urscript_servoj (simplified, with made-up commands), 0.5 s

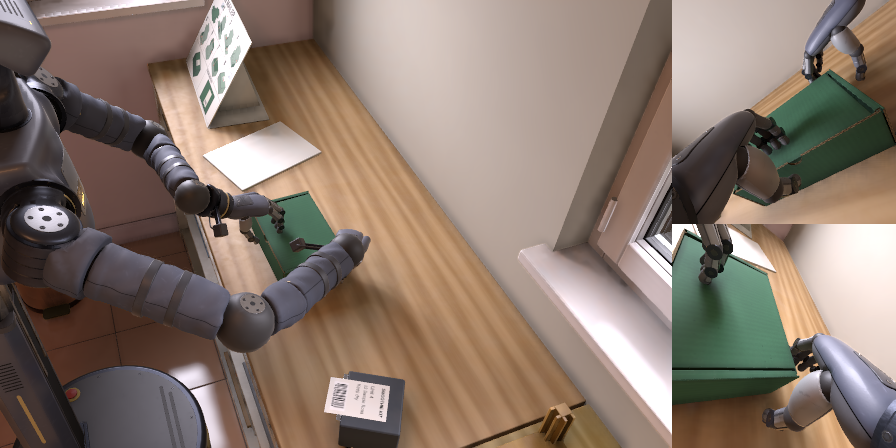R joints 69 35 -88 71 106 -34 -40, 633 -105 873, 7 14 -99, 50 85 15, 70, tips 15 5 124, 21 90 126, 4 89 125, -12 90 122, -27 90 109. L joints 42 21 -76 115 -7 -95 80, 490 21 899, 29 2 -96, -95 -8 -29, 43, tips 15 -18 124, 21 -76 125, 4 -77 125, -12 -76 122, -28 -79 109. Torso joints 737. Base. Camera 208 -1020 1945, 29 67 -69, 93 -37 4
right: servoj([1.2022, 0.6036, -1.5438, 1.2368, 1.8444, -0.6015, -0.6982])
right: rq_move(70)
right: set_thumb([0.015, 0.005, 0.124])
right: set_index([0.021, 0.090, 0.126])
right: set_middle([0.004, 0.089, 0.125])
right: set_ring([-0.012, 0.090, 0.122])
right: set_little([-0.027, 0.090, 0.109])
left: servoj([0.7377, 0.3691, -1.3330, 2.0040, -0.1240, -1.6662, 1.3917])
left: rq_move(140)
left: set_thumb([0.015, -0.018, 0.124])
left: set_index([0.021, -0.076, 0.125])
left: set_middle([0.004, -0.077, 0.125])
left: set_ring([-0.012, -0.076, 0.122])
left: set_little([-0.028, -0.079, 0.109])
set_torso([0.737])
set_base([0.000, 0.000, 0.0000])

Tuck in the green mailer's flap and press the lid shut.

right: servoj([1.2417, 0.6124, -1.5262, 1.2516, 1.8417, -0.6392, -0.6728])
right: rq_move(126)
right: set_thumb([0.015, 0.020, 0.124])
right: set_index([0.021, 0.090, 0.125])
right: set_middle([0.004, 0.074, 0.125])
right: set_ring([-0.012, 0.076, 0.122])
right: set_little([-0.027, 0.079, 0.109])
left: servoj([0.7652, 0.3817, -1.2968, 2.0540, -0.0543, -1.6829, 1.3326])
left: rq_move(157)
left: set_thumb([0.015, -0.024, 0.124])
left: set_index([0.021, -0.071, 0.125])
left: set_middle([0.004, -0.074, 0.125])
left: set_ring([-0.012, -0.072, 0.122])
left: set_little([-0.028, -0.075, 0.109])
set_base([0.000, 0.000, -0.0004])
